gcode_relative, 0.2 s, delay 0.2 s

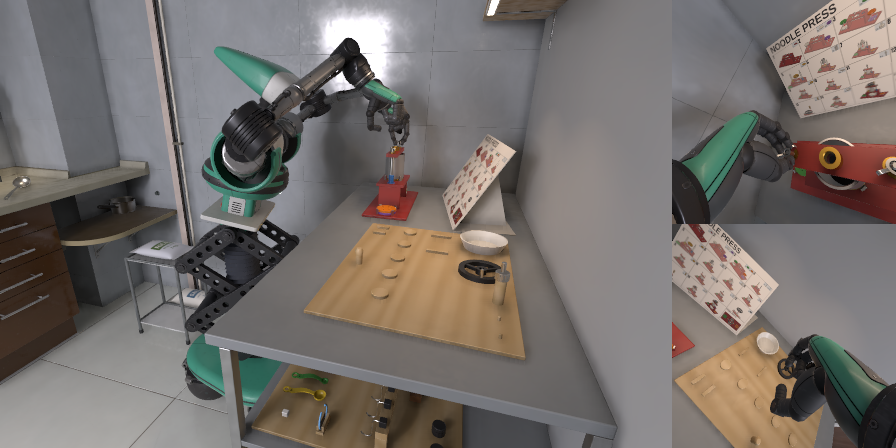R 470 -235 327, 6 0 -100, 100 1 6, 17, tips 17 24 106, 17 70 108, 6 43 74, -10 40 66, -21 39 59. L 550 240 238, 1 2 -100, -94 -33 -2, 7, tips 16 -35 124, 24 -59 124, 6 -56 124, -10 -43 56, -22 -42 51. Base. Camera 393 -1259 447, -5 94 -35, 100 6 0

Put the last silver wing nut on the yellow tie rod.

T1 G91 G1 X0.0 Y0.0 Z0.0 A0.0 B0.0 C0.0 S17.2
T2 G91 G1 X0.3 Y0.9 Z0.2 A0.0 B0.0 C-22.3 S0.0
